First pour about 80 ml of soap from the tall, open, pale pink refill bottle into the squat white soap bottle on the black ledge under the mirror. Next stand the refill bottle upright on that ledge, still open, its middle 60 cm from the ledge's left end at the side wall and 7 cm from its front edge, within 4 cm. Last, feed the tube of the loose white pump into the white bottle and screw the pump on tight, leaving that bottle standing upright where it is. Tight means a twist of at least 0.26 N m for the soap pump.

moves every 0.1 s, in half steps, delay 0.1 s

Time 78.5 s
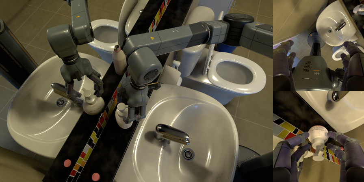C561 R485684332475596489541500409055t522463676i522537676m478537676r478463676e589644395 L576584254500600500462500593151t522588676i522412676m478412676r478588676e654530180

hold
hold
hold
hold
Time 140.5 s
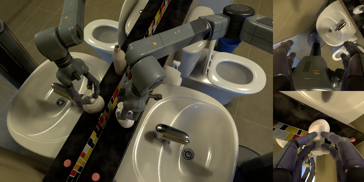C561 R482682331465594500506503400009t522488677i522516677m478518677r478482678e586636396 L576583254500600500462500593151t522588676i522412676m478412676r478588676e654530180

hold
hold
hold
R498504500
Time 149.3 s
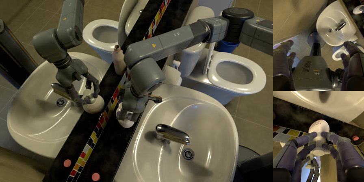C561 R482682330467594505491502400009t522488675i522516677m478519676r478483676e584638394 L577583253499600500463500593151t522588676i522412676m478412676r478588676e654530180

R502554500498530489500t499502499r500507500e490530478
R502552500498524488500t498503501r500506501
R502552500496516487500
hold
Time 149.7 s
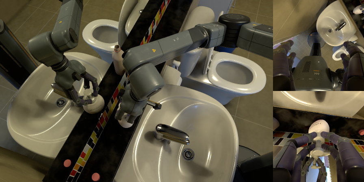C561 R482682330468594510474502403009t522487676i522516677m478518676r478483677e582642391 L578583253499600500463500593151t522588676i522412676m478412676r478588676e654530180

R504554503t500502500r500509499
R504554503496504489500r500508499
Rt501503500
Rr500507500
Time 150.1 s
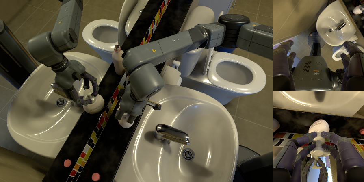C561 R482682330468594510473502404009t523488676i522516677m478519676r478483677e581642391 L577583253499600500462500593151t522588676i522412676m478412676r478588676e654530180

Rt499504499
R502554500r500506501
hold
Rt499500499r500507499
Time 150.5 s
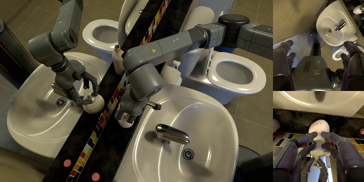C561 R482682330469594511473502404009t523489676i522516678m478519676r478483677e581642391 L577583253499600500462500593151t522588676i522412676m478412676r478588676e654530180

Rr500509498
Rt498500499r500509499
Rr500508499
Rt498502499r500507500
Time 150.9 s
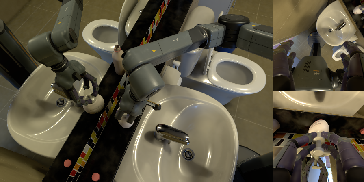C561 R482682330469594511473502404010t522487676i522516677m478519676r478483676e581642391 L577583253499600500463500593151t522588676i522412676m478412676r478588676e654530180

Rt498503500r500506501
hold
hold
hold
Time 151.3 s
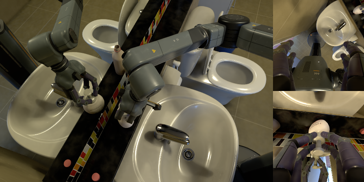C561 R482682330469594511472502404009t522488676i522516677m478519676r478483677e581642391 L578583253499600500463500593151t522588676i522412676m478412676r478588676e654530180

hold
hold
hold
hold
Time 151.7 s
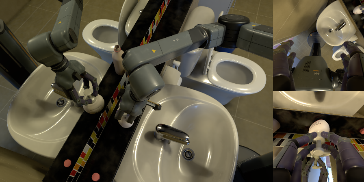C561 R482682330469594511472502404009t522488676i522516678m478519676r478483677e581642391 L578583253499600500463500593151t522588676i522412676m478412676r478588676e654530180

hold
hold
hold
hold
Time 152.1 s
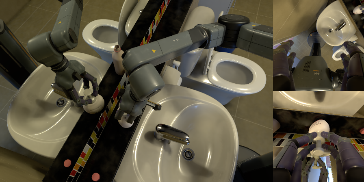C561 R482682330469594511472502404009t522488676i522516678m478519676r478483677e581642391 L578583253499600500463500593151t522588676i522412676m478412676r478588676e654530180

hold
hold
hold
hold
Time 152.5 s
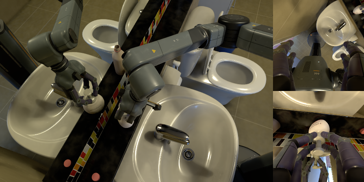C561 R482682330469594511472502404009t522488676i522516678m478519676r478483677e581642391 L578583253499600500463500593151t522588676i522412676m478412676r478588676e654530180

hold
hold
hold
hold
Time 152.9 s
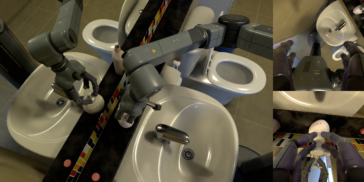C561 R483682330469594511472502404009t522488676i522517678m478519676r478483677e581642391 L578583253499600500463500593151t522588676i522412676m478412676r478588676e654530180

hold
hold
hold
hold
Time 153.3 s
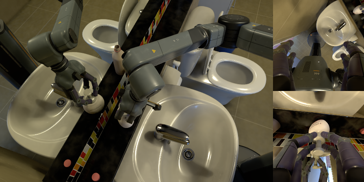C561 R483682330469594511472502404009t522488676i522517678m478519676r478483677e581642391 L578583253499600500463500593151t522588676i522412676m478412676r478588676e654530180

hold
R502540500497502491500
R502526500499502494500
R500514500498500498500
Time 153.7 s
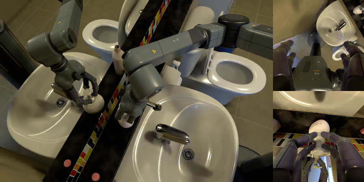C561 R483682330468594512472503404009t522488676i522517678m478519676r478483677e581642391 L577583254500600500463500593151t522588676i522412676m478412676r478588676e654530180

R500504500500500502500
Rt500501499r500507497
R500504500t501502499r500510496
Rt501503498r500512495
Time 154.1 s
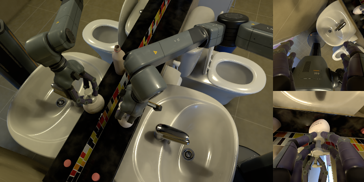C561 R483682330467593513472503404009t522487676i522516677m478518677r478483678e582641392 L576583254500600500463500593151t522588676i522412676m478412676r478588676e654530180

Rt500504498r500513495
hold
Rt500502499i500497499m500497499r500507498
Rt500499500i500499500m500499500r500499500
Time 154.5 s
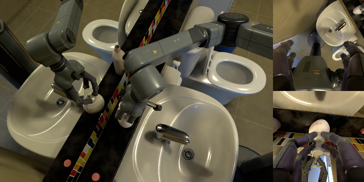C561 R483682330467594512472503404009t523488676i522516678m478518677r478483678e582641392 L576583254500600500463500593151t522588676i522412676m478412676r478588676e654530180

Rt500498500i500502500m500501500r500498500
Rt500497500i500503500m500503500r500497500
Rt500496500i500505500m500505500r500496500
Rt500491500i500508499m500509500r500491499
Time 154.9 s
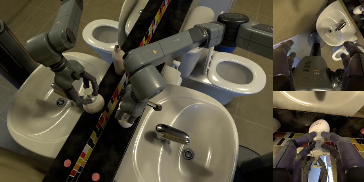C561 R483682330467594512472503404013t523485676i522518677m478519676r478482678e582641392 L576584254500600500463500593151t522588676i522412676m478412676r478588676e654530180

R500502500t499482500i500514499m500515500r500483499
Rt499478500i500519499m500520500r500473498
Rt499479500i500520499m500520499r500475498
Rm500511499r500487499
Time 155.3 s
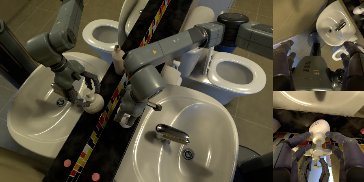C561 R483682330468594512472503404052t522464676i522535677m478537677r478461676e582641392 L576584254500600500463500593151t522588676i522412676m478412676r478588676e654530180

Rr500498500
R500500500500500502500t500499500r500502501
hold
hold
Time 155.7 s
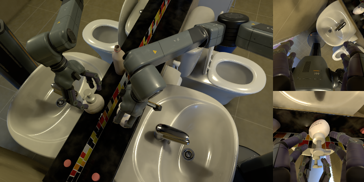C561 R483682330467594512472502404070t522455676i522545676m478545676r478454676e582641392 L576584254500600500463500593151t522588676i522412676m478412676r478588676e654530180

hold
hold
hold
hold
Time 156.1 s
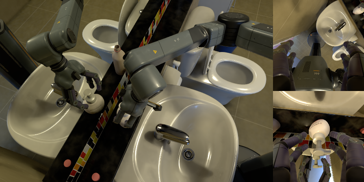C561 R483682330467594512472502404070t522455676i522545676m478545676r478455676e582641392 L576584254500600500463500593151t522588676i522412676m478412676r478588676e654530180

hold
hold
hold
hold
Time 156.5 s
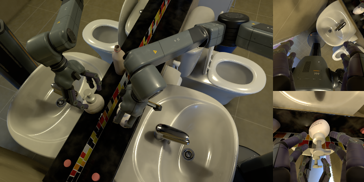C561 R483682330467594512472502404070t522455676i522545676m478545676r478455676e582641392 L576584254500600500463500593151t522588676i522412676m478412676r478588676e654530180

hold
R500500498
R505498497
R511496496
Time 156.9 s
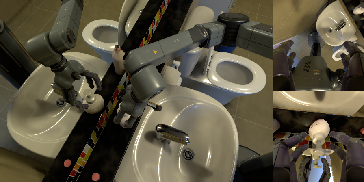C561 R483682330467594512472502404070t522455676i522545676m478545676r478455676e582641392 L576584254500600500463500593151t522588676i522412676m478412676r478588676e654530180

R521490493
R535486488
R547478484
R556472479
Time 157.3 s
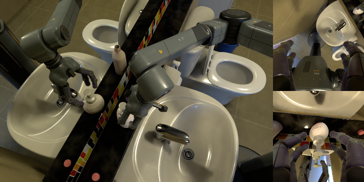C561 R488680328467594512472502404070t522455676i522545676m478545676r478455676e584639394 L576584254500600500463500593151t522588676i522412676m478412676r478588676e654530180

R563464476
R567460473
R567458473
R565458476
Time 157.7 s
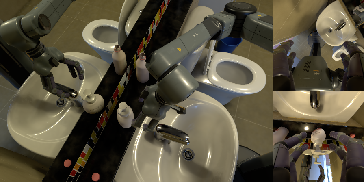C561 R502672323466593512472502404070t522455676i522545676m478545676r478455676e586635397 L576584254500600500462500593151t522588676i522412676m478412676r478588676e654530180

R554464481e500500500
R539476486e498504498
R522486491
hold
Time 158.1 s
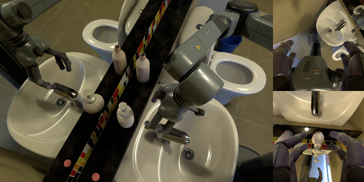C561 R513665319466593512472502404070t522455676i522545676m478545676r478455676e587634398 L576584254500600500463500593151t522588676i522412676m478412676r478588676e654530180

hold
R500500500
hold
hold
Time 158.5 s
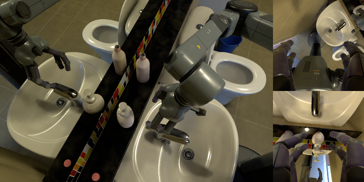C561 R513665319467594512472502404070t522455676i522545676m478545676r478455676e587633398 L576584254500600500463500593151t522588676i522412676m478412676r478588676e654530180

hold
hold
hold
hold
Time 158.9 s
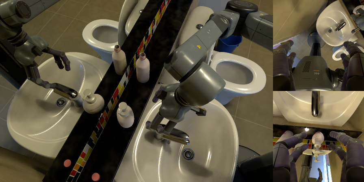C561 R513665319467594512472502404070t522455676i522545676m478545676r478455676e587633398 L576584254500600500463500593151t522588676i522412676m478412676r478588676e654530180

hold
hold
hold
hold
